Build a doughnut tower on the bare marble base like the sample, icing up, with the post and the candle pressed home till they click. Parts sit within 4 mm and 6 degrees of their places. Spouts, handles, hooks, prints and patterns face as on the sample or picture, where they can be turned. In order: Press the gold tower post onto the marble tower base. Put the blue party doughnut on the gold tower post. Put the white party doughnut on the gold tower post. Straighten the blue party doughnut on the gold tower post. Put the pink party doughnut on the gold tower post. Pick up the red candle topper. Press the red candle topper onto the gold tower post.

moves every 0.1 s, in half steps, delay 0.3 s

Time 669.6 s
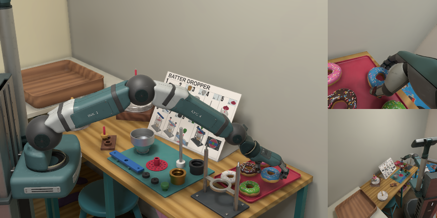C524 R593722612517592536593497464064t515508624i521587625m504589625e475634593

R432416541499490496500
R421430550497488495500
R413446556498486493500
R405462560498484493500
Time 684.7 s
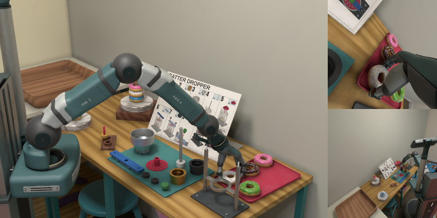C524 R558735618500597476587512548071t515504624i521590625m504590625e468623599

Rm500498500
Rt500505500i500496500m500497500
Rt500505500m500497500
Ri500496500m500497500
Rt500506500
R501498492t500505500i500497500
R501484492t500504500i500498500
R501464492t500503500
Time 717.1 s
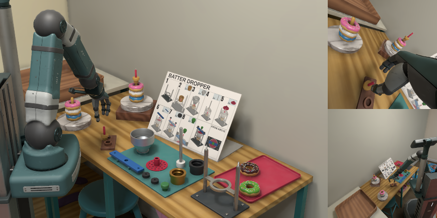C524 R432712698499600500532500595049t515515624i521579625m504579626e408592612

R505500497
hold
hold
hold
R504500495
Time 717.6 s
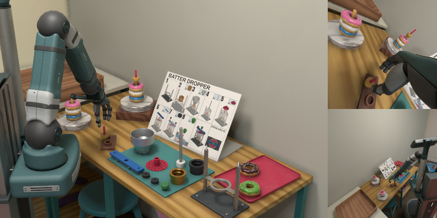C524 R432716698500600500532500595049t515515624i521579625m504579626e410593616

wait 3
R505512497t500502500i500499500m500499500
R505524497t500506500i500497500m500498500
R503540497t500502500i500499500m500499500
R503550497t500505500i500496500m500497500
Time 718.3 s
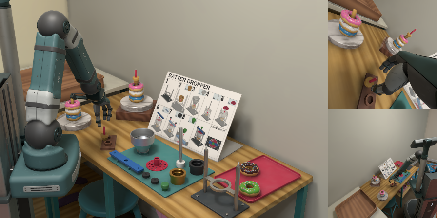C524 R432716697500600500532500595049t515515624i521579625m504579626e410594617

R503550497t500501500i500498500m500498500
R505544497t500499500i500499500
R503534497
R503526497
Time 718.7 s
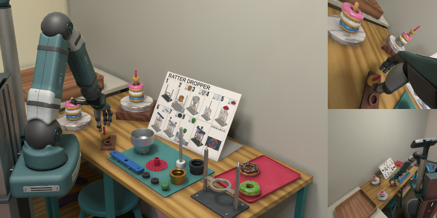C524 R433725698500600500532500595042t515519624i521576625m504577626e412597624

R503514497
hold
hold
Rt500505500i500495500m500494500
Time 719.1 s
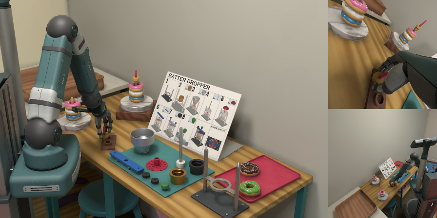C524 R433731698500600500532500595043t515518624i521576625m504576626e414600628

hold
Ri500495500m500494500
Rt500504500i500495500m500494500
Rt500504500i500495500m500494500
Rt500504500i500495500m500494500
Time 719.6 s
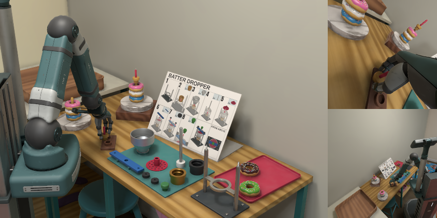C524 R433731698500600500532500595035t515521624i521572625m504571626e414600629

Rt500499500i500495500m500499500
Rt500504499i500498499m500498499
Rt500511497i500496498m500497498
Rt501517496i499493498m500495498
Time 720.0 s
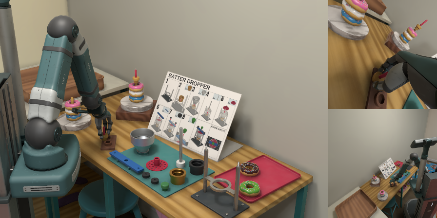C524 R433731698500600500532500595028t515523625i521567626m504566626e414600629

Rt501517496i499491498m500494498
hold
hold
hold
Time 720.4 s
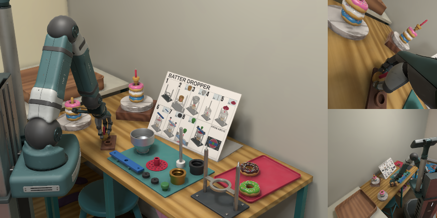C524 R433731698500600500532500595026t515525624i521566625m504566625e414600629

R503486497
R503466497
R501442498
R500422500
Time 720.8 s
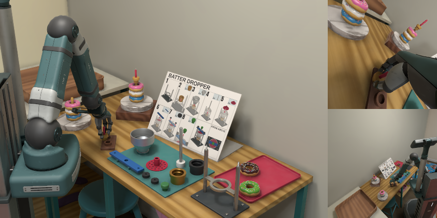C524 R433730698500600500532500595025t515525624i521566625m504566626e414600628

R494408506500496500500
R487400515500494500500
R477402526500492500500
R466408535500490500500
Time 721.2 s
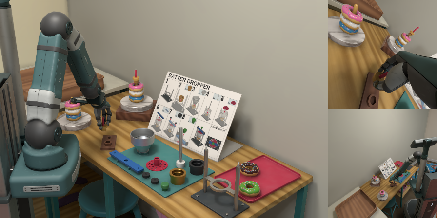C524 R432715699500600500531500595025t515525624i521566625m504566626e409593616

R453424550500486500500
R443442561500484500500
R433462571500482500500
R428478574500482500500
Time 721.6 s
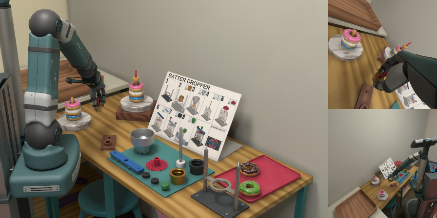C524 R426698705500600500525500597025t515525624i521566625m504566626e406590608

R425492577502482501500
R423500576502482501500
R423508576502484501500
R426512575502486501500
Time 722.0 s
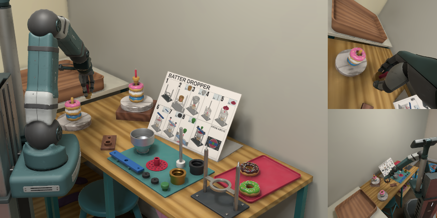C524 R411691722500600500511500599025t515525624i521566625m504566626e403593616

R433520567502488501500
R443528555502490501500
R464532533502494501500
R484530512
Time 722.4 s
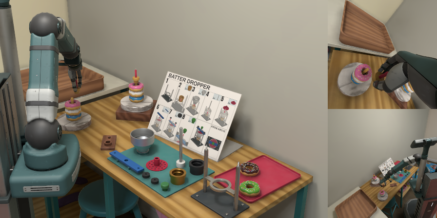C524 R398692736500600500501500600025t515525624i521566625m504566626e401597626

R496518499
hold
hold
hold
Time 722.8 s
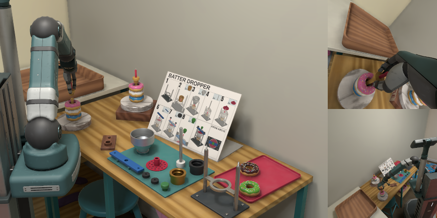C524 R392699742500600500498500600025t515525624i521566625m504566626e398602635

hold
hold
R499502497
hold
R499500497t500514496i500490497
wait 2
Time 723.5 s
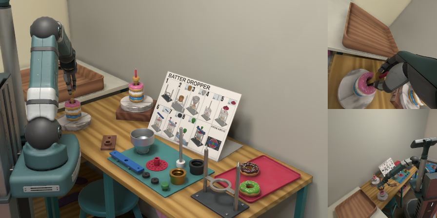C524 R392699742500600500498500600025t515525624i521566625m504566626e398602635

hold
R501508498t502523494i499486496m501491497
R503514499t503529490i499482494m501489496
R503516499t503530490
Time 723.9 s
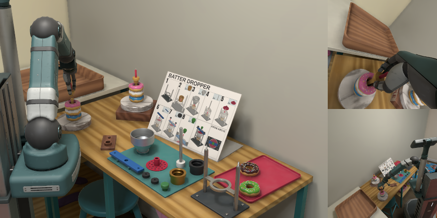C524 R392699742500600500498500600025t515525624i521566625m504566625e398602635

R501514498t503530489i499480493m500488495
R499514497
R499512497
hold
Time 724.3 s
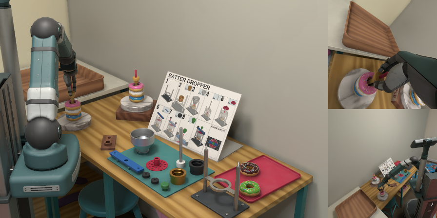C524 R392701743500600500498500600024t515526624i521566625m504565626e398603636

R501502498
hold
hold
R501508498t504536485i499476490m501486494
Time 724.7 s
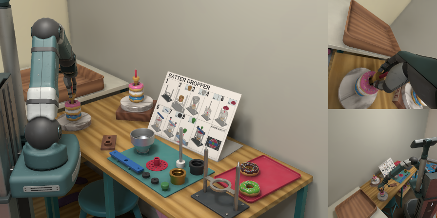C524 R392703743500600500498500600024t515526624i521566625m504565625e398604637

R499514496t504537484i499475490m501485494
R499520496t504538484
R499526496498500499500
R501532498
R499538497
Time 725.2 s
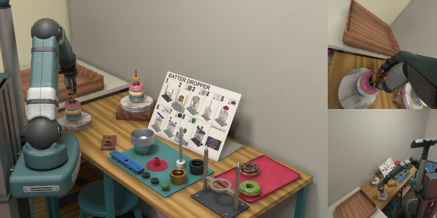C524 R392704743500600501498499600024t515526624i522565625m504565625e398604637

hold
hold
R499524496
R499512496
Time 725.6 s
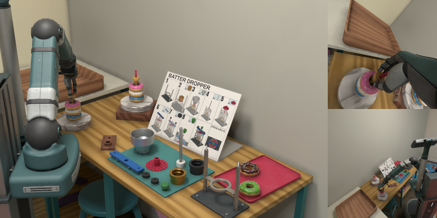C524 R392704743500600502498498600023t515526624i522565625m504565625e398605638

R499500497
R499490496
R499490496
hold
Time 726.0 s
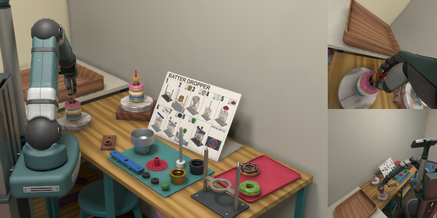C524 R392704743500600500498500600024t515526624i522565625m504565625e398604637

R499490497
hold
Rt503530489i498481493m500489495
Rt501511498i499494499m500496499
Rt500499500i500501500m500501500
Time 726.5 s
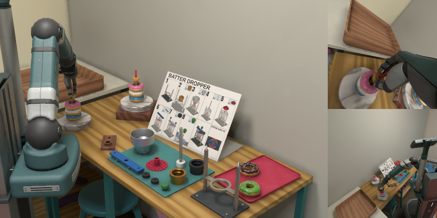C524 R392704743500600500498500600024t515526624i522565625m504565626e398604637

Rt500497500i501503500m501503500
Rt500496499i501505499m500505499
Rt500492500i500509500m500510500
Rt500494500i499507500m500508500
Rt501497500
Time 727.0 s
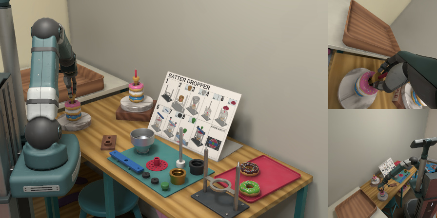C524 R392702743500600500498500600027t515524624i522567625m504567626e398604636

hold
Ri499501500
R501500496t500495500i499506500m500505499
R501486496502500501500t500492500i500509500m500508499
